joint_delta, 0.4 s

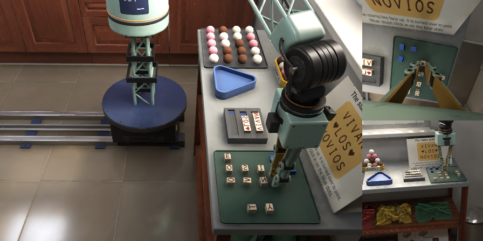R joints -24 78 38 0 64 -68, 1021 450 42, 0 0 -100, 100 4 0, 19. Torso joints 231. Base. Camera 1583 189 751, -73 1 -68, 0 100 1

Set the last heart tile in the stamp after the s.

R496427629500442626491 B500500500
